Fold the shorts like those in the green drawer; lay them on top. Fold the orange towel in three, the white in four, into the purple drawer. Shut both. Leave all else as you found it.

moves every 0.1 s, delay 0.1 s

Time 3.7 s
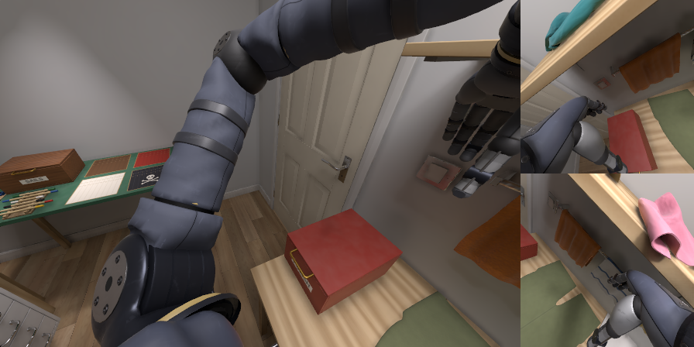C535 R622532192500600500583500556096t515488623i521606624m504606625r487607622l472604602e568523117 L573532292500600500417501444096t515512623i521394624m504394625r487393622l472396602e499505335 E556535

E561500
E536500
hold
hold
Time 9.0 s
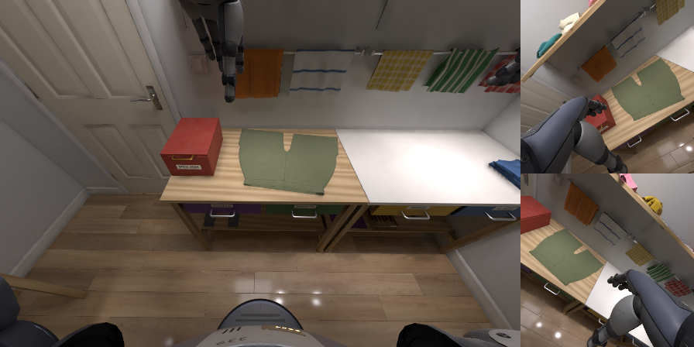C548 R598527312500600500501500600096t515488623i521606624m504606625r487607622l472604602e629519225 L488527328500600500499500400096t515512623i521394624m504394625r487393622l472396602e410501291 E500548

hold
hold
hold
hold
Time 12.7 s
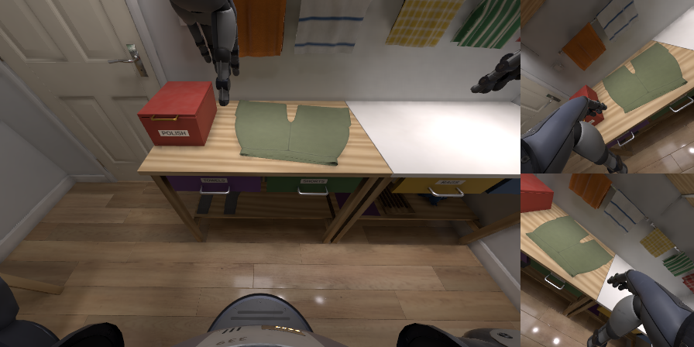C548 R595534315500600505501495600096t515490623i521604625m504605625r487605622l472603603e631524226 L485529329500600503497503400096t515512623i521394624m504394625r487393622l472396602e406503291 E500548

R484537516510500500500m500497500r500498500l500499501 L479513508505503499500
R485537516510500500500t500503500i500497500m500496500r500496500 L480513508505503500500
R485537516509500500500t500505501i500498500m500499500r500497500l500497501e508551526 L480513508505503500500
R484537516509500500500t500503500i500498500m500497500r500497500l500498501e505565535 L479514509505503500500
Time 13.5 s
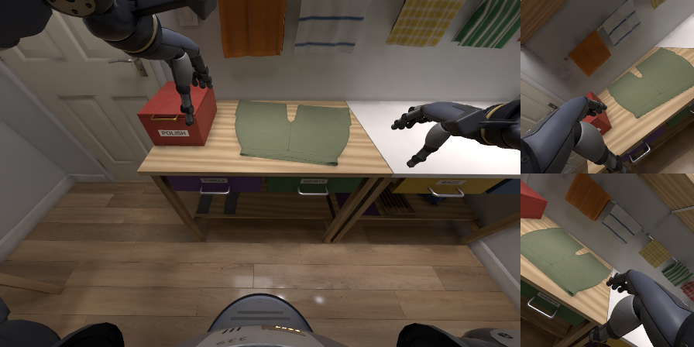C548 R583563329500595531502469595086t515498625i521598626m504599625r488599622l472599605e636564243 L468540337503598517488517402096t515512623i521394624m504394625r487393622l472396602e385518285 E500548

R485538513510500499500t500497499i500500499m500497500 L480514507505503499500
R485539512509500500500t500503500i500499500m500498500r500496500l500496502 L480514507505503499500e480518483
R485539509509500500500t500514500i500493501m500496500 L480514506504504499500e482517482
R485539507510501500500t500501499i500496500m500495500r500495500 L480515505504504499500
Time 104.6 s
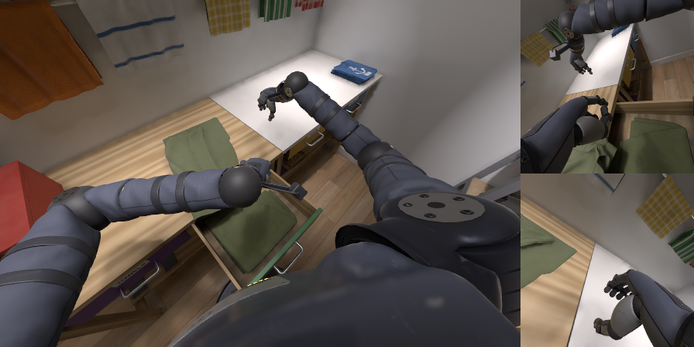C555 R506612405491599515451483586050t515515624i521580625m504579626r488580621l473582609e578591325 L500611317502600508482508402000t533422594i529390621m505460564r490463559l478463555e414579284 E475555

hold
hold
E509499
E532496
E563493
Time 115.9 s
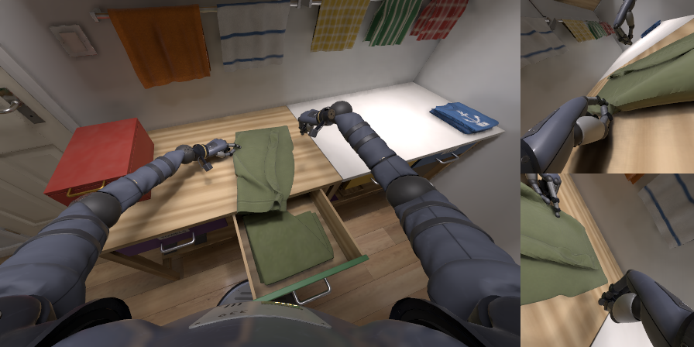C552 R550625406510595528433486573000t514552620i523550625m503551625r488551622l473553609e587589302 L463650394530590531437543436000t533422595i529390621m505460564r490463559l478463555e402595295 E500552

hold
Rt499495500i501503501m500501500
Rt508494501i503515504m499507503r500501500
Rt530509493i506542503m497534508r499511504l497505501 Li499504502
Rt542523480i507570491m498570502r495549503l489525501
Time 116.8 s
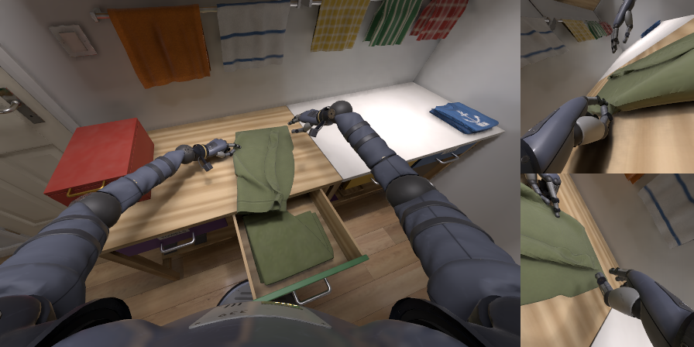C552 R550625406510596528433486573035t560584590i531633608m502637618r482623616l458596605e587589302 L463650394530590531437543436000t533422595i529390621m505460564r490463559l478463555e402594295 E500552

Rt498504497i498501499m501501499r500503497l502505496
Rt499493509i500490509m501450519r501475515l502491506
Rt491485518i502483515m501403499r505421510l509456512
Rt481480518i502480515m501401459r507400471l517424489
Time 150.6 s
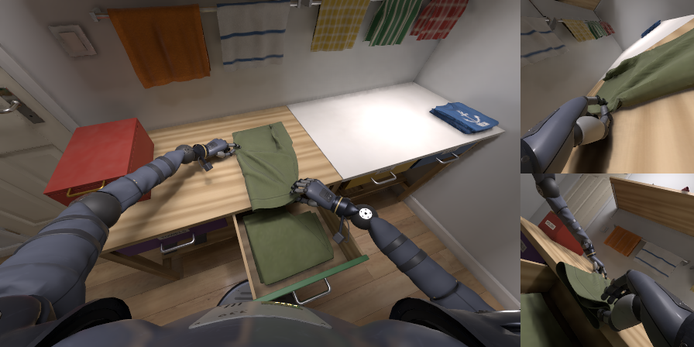C552 R532639332447574542442433546017t515531625i521562626m504563625r488563622l472565609e611612234 L463650394530590531437543436000t533422595i529390621m505460564r490463559l478463555e402594295 E500552

Rt500497500i500504500m500503500r500503500l500503500
R500499500
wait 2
Rt500497500i500503500m500503500r500503500l500503500
hold
R500499500
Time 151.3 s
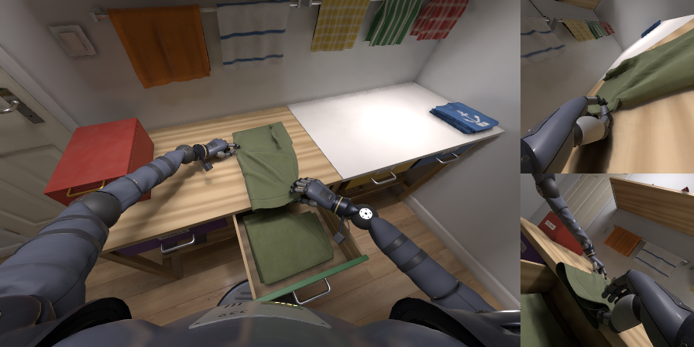C552 R532638332447574542442433546024t515528625i521566626m504566625r488566622l472568609e611612234 L463650394530590531437543436000t533422595i529390621m505460564r490463559l478463555e402594295 E500552

hold
hold
R504500498499499499500
R508499495
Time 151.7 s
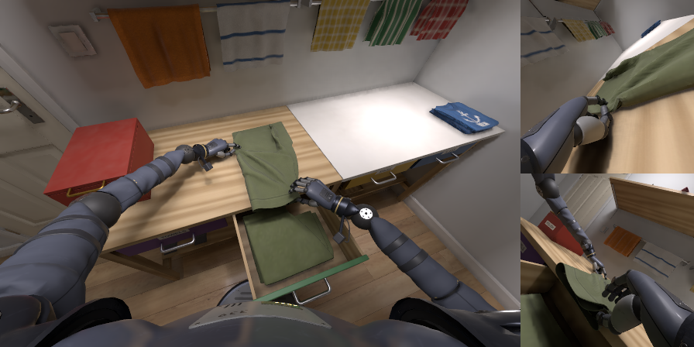C552 R532638332447574542442433546028t515526625i521568626m504568625r488569622l472571609e611611234 L463650394530590531437543436000t533422595i529390621m505460564r490463559l478463555e402594295 E500552

R510498493499499498500e510490495
R510499492499498498500e510490496
R510498493499498499500e508491495
R510497495498499499500t500497500i500503500m500503500r500503500l500503500
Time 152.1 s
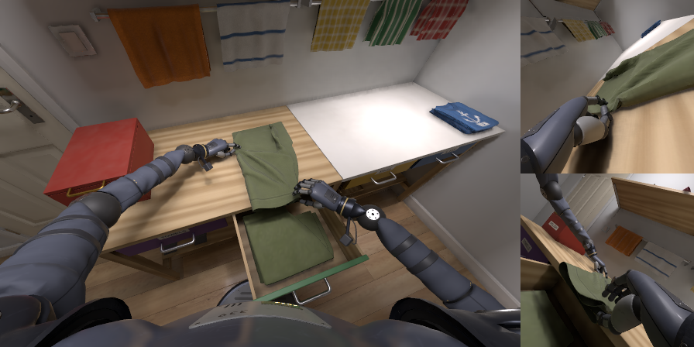C552 R535637329448576540440435546028t515526625i521568626m504568625r488569622l472571609e615608233 L463650394530590531437543436000t533422595i529390621m505460564r490463559l478463555e402594295 E500552

R512491504496500495500
R515483513493502491500t500497500r500503500
R517479518491503489500t500496500i500503500m500504500r500504500l500504500
R518479519491503489500m500503500
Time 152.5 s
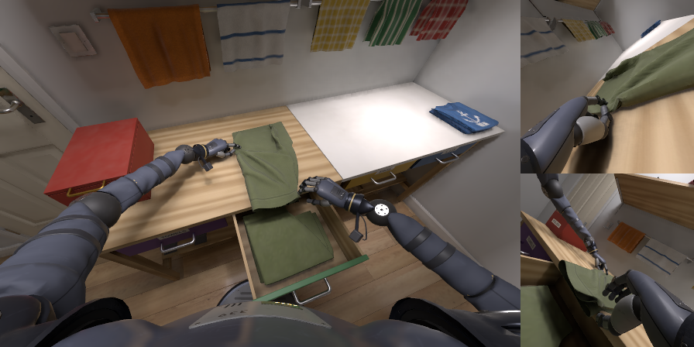C552 R541634330454581535435442550033t515523624i521571626m504571625r488571622l472573609e623597238 L463650394530590531437543436000t533422595i529390621m505460564r490463559l478463555e402594296 E500552

R518479518491503489500t500495500i500505500m500505500r500505500l501505500
R516479519492504489500t500497500i500503500m500502500r500502500l501503500
R509484527494507489500t500494500i500505500m500505500r500505500l500505500
R501490536496511489500t500497500i500502500m500502500r500502500l500502500
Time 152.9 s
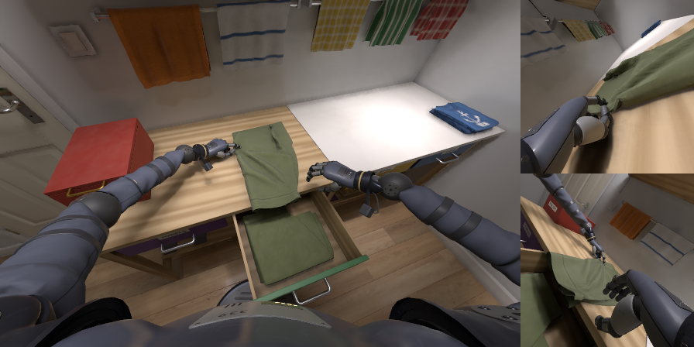C552 R549625337470592526430460559042t515519624i521576626m504576625r488576622l473578609e629584249 L463650394530590531437543436000t533422595i529390621m505460564r490463559l478463555e402594295 E500552

R497492540498513490500t500494500i500506500m500506500r500506500l500506500
R497492541499513490500t500497500i500503500m500503500r500503500l500502500
R497493540499513489500t500494500i500506500m500506500r500506500l500504500
R498493540498513489500t501497500i500503500m500503500r500503500
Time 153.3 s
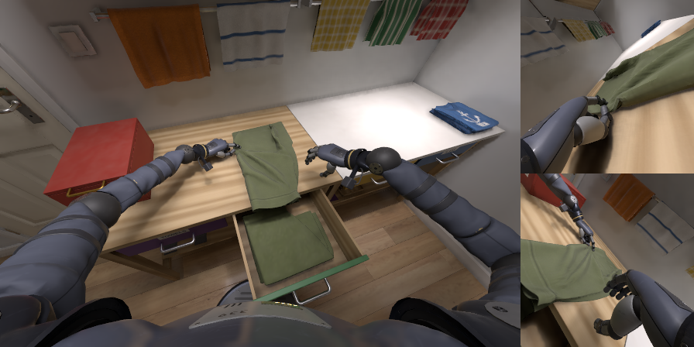C552 R550622353488596525436473572052t514513625i521581626m504581625r488581622l472584610e621592263 L463650394530590531437543436000t533422595i529390621m505460564r490463559l478463555e402594295 E500552

R497492540498512489500t501494500i500506500m500506500r500506500l501504500
R497492538499511490500
R497496524500507494500 Li499504501
R499499508500503497500l500502499
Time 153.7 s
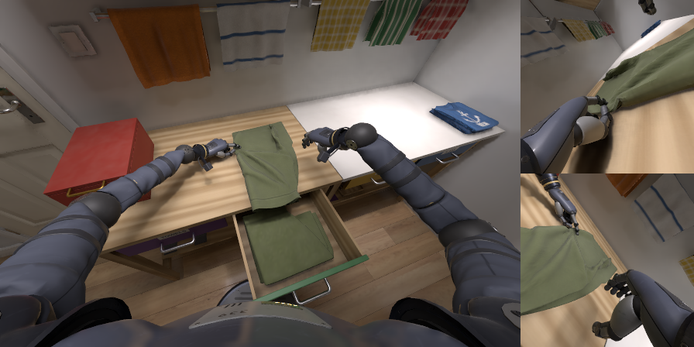C552 R550618370508597523446485583063t515508625i522586626m504586625r488587622l473587609e609595280 L463650394530590531437543436000t533422595i529390621m505460564r490463559l478463555e402594295 E500552

Rt500499500
hold
R498501502501500501500t500503500i499498500m500497500r500497500l499498500
R488502511502501502500i499497500 Li500504502
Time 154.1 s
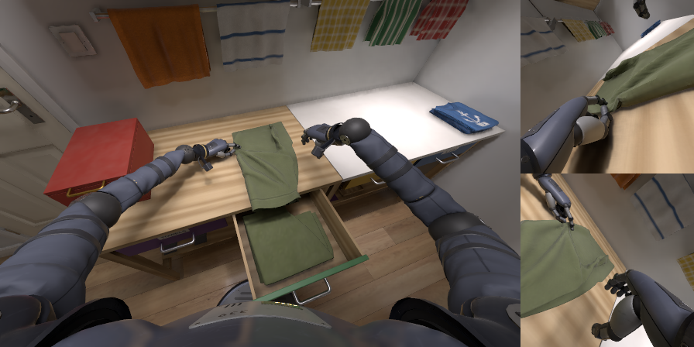C552 R550618372511597522448486585066t515506625i522587626m504587625r488588622l473589609e607595282 L463650394530590531437543436000t533422595i528390621m505460564r490463559l478463555e402594295 E500552

R477504520503503502500t500505500m500495500r500496500l500494501
R471505525504504502500t500504500i500497500m500495500r500495500l500496500
R470506525504504503500t500504500i500497500m500495500l500494500
R471506525504503503500t500504500i500497500m500495500r500495500
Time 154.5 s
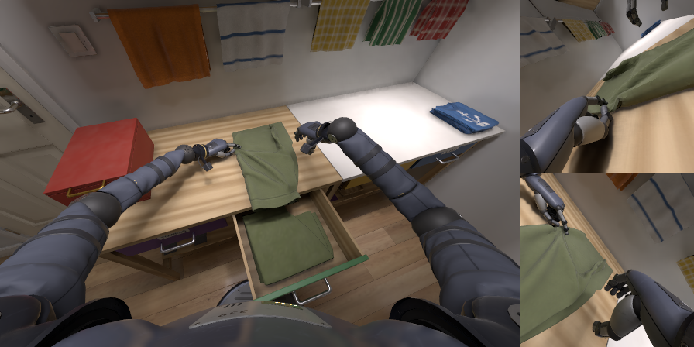C552 R542619379509596526452482586058t515511625i521584626m504583625r488583622l472584609e599598287 L463650394530590531437543436000t533422595i529390621m505460564r490463559l478463555e402594295 E500552

R472505525504503503500t500504500i500493500m500495500r500495500l500495500
R472505525504504503500t499504500i500496500m500495500r500495500l500496500
R471506525504504503500t499508500i500492500m500495500r500494500l500494500
R471505525505504502500t500504500i500494500m500495500r500494500l500495500
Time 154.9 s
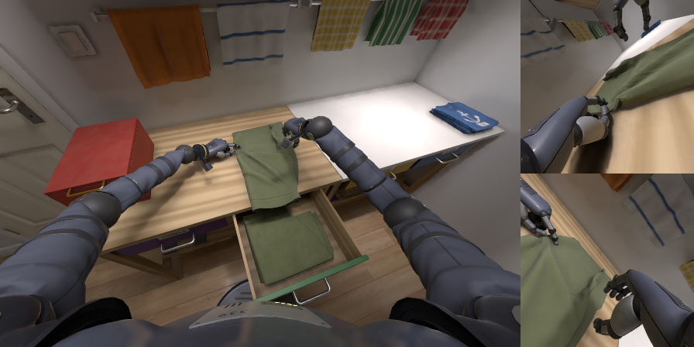C552 R530622390506595530457475587047t515515625i521578626m504576625r488577622l472578609e586600294 L463650394530590531437543436000t533422595i529390621m505460564r490463559l478463555e402594295 E500552

R472505525505504502500t500507500i500493500m500495500r500494500l500494500
R473506523504503503500i500493500m500495500r500494500l500495500
R476507523504503503500t500508500i500493500m500495500r500494500l500495500 Li499505501
R480508521504503503500t500505500i500493500m500495500r500494500l500495500
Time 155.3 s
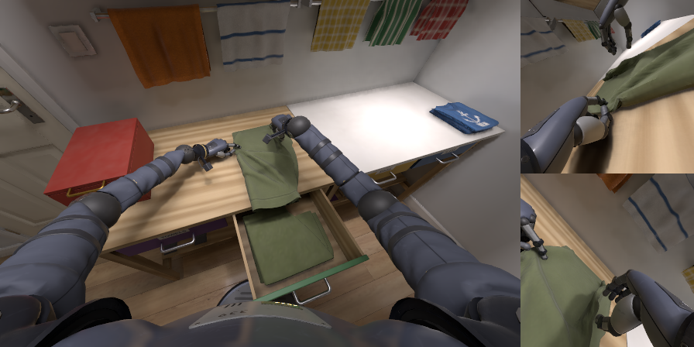C552 R517624401504593536463468587033t515522625i521570626m504570625r488570622l472571609e572601300 L463650394530590531437543436000t533422595i529390621m505460564r490463559l478463555e402594295 E500552

R483510519504503502500t500505500i500493500m500495500r500494500l500495500
R486511517503502502500t500505500m500495500r500495500l500495500
R488511516503502502500t500505500i500493499m500495500r500494499l501495500
R489512516503502503500t500505500m500495500l501495500
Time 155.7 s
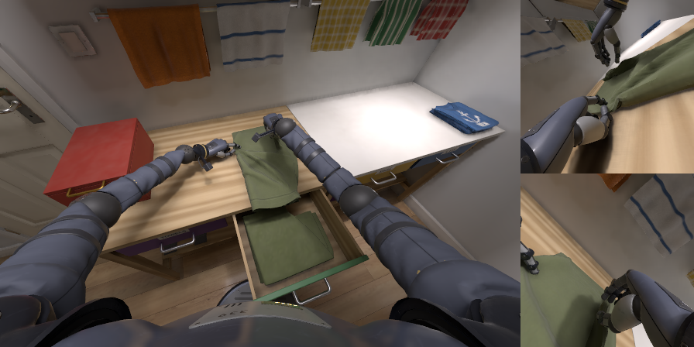C552 R510628409503592540468463587020t515528625i521562626m504564625r488563622l472565609e561599303 L463650394530590531437543436000t533422595i528390621m505460564r490463559l478463555e402594295 E500552

R489513515503502503500t500505500i500493500m500495500r500494500l500495500 Li500505502
R490512514503502502500t500505500m500495500l500495500
R491512513503501501500t500506500i500495500m500495500r500495500l500495500
R494513510502501501500t500506500i500495500m500494500r500494500l500495500
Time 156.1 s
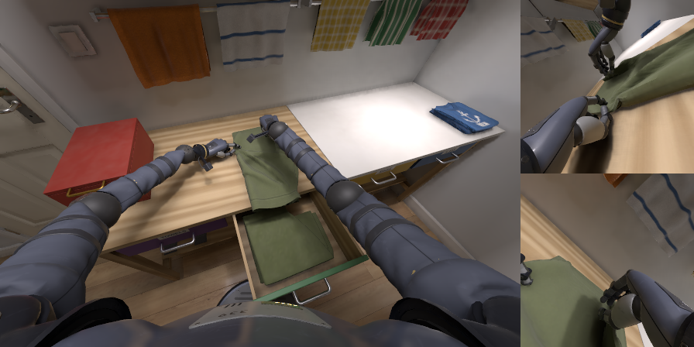C552 R505633416501590544472458586007t515534625i521555626m504558626r488556622l472559609e552597305 L463650394530590531437543436000t533422595i529390621m505460564r490463559l478463555e402594295 E500552

R497513507t500506500m500494500l500495500e489492504
R500511504i500499500m500498500l500497500e496493502
R504510503501500500500t501511497i500494498m500497499e499496502
R507507503t502521491i499488495m501495497e502497502
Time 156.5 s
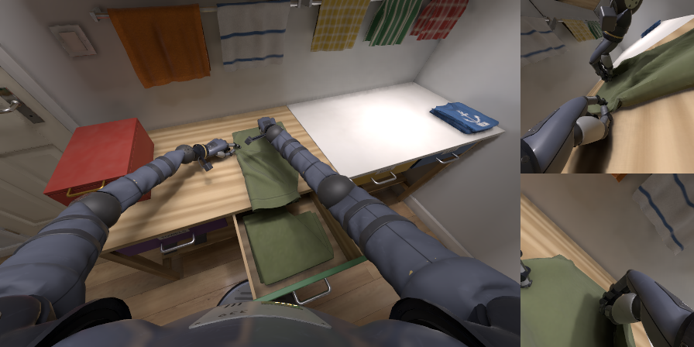C552 R504638419500589545473457586000t515540625i521552626m504552626r488551622l472553609e547593306 L463650394530590531437543436000t533422595i529390621m505460564r490463559l478463555e402594295 E500552

R510504504t504533482i498479490m501491495r500496500l500496500e505497503
R512502504t505533481i498477489m501491495e507497502
R513502504 Li499505502
R513501504
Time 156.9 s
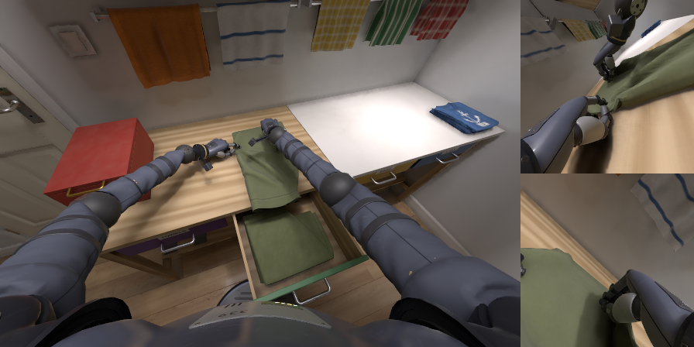C552 R507640421500589546473456586000t514547623i521551626m504550624r488548622l472550609e549592307 L463650394530590531437543436000t533422595i529390621m505460564r490463559l478463555e402594295 E500552

R513500503
R514500504
R514501504
R513500504
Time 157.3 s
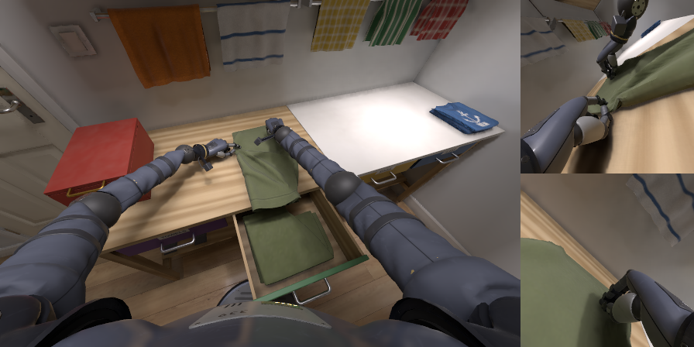C552 R513640422500589546473456586000t514547622i521551626m504550624r488547622l472549609e552592308 L463650394530590531437543436000t533422595i529390621m505460564r490463559l478463555e402594295 E500552

R513500504
R513500504 Li500504502
R513501504
R513501504
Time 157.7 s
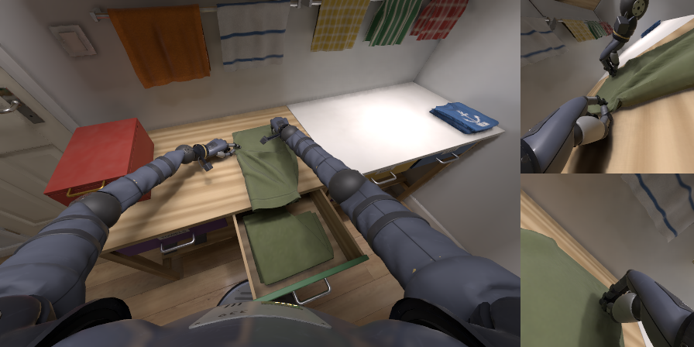C552 R518640423500589546473456586000t514547622i521551626m504550624r488547622l472549609e554591308 L463650394530590531437543436000t533422595i529390621m505460564r490463559l478463555e402594295 E500552

R514501504
R514501504
R513501504
R513501504
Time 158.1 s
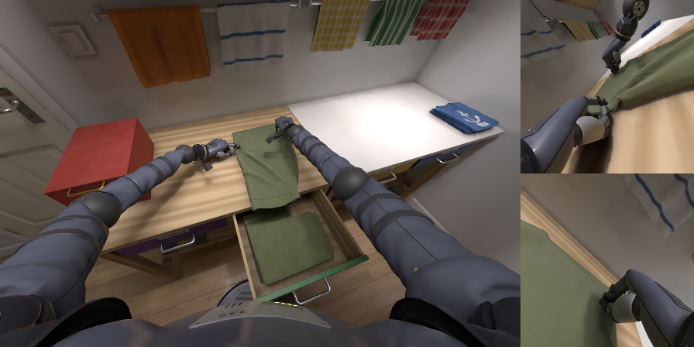C552 R525641425500589546473456585000t514547622i521551626m504550624r488547622l472549609e556589309 L463650394530590531437543436000t533422595i529390622m505460564r490463559l478463555e402594295 E500552

R513500504
R513501503
R513500503 Li499505501
R515497502499499500500
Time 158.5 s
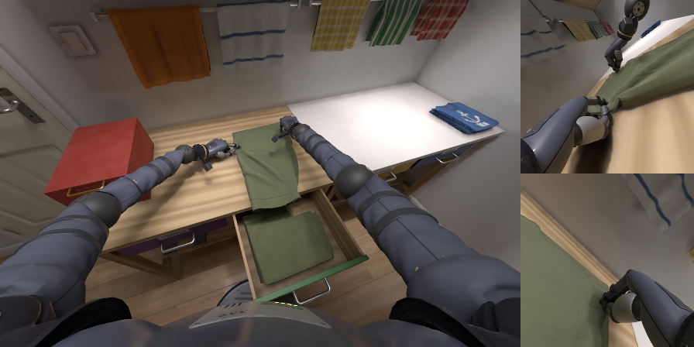C552 R530641426500589546473456585000t514547622i521551626m504550624r488547622l472549609e558587310 L463650394530590531437543436000t533422595i529390622m505460564r490463559l478463555e402594295 E500552

R515494500498498500500
R516488494498496500500
R517482489497494500500
R518477484495493500500
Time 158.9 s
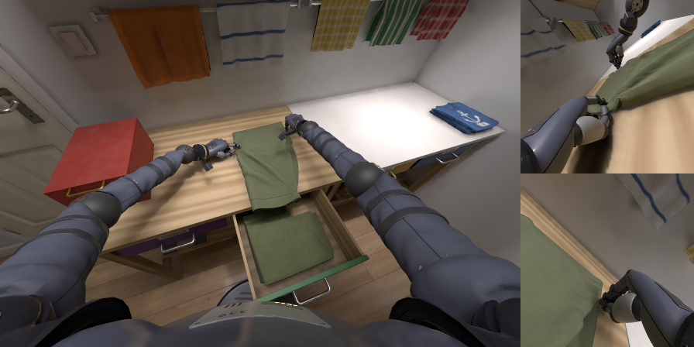C552 R536638426499590544470457585000t514547622i521551626m504550624r488547622l472549609e565587309 L463650394530590531437543436000t533422595i529390621m505460564r490463559l478463555e403594295 E500552

R517473482495492501500
R518472481495491501500t505525487i498482492m500493497r500504500l500504500
R517474482495491500500e534486493
R510484489496494500500t504518492i498486494m500495498e520489496
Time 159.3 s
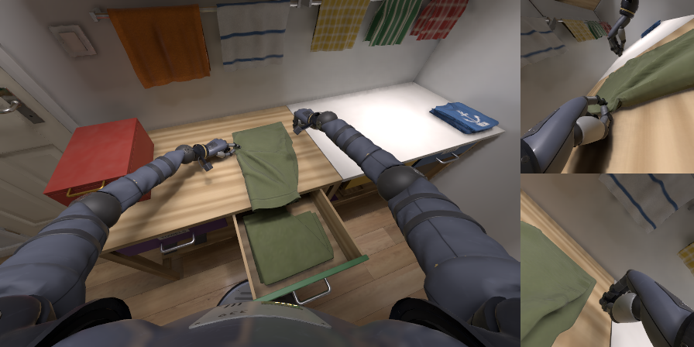C552 R543629419495592539462462585000t514547622i521551626m504550624r488547622l472549609e583584306 L463650394530590531437543436000t533422595i529390621m505460564r490463559l478463555e402594295 E500552

R503494496t502507497i498493497m500498499
R499500500t501501499i499496499m501500500
Rt501497500i501498500m500501501
Rt500499499
